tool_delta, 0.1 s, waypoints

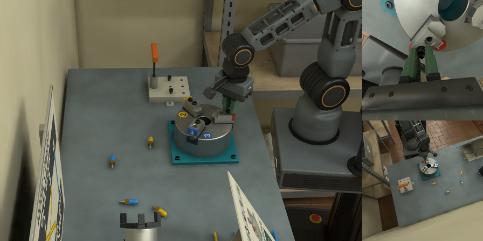R 189 1035 1359, 0 100 0, -82 0 57, 12. Base. Camera 1162, 3 63 78, 100 -5 0

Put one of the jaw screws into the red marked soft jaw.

R500500502500500500488 B500500500
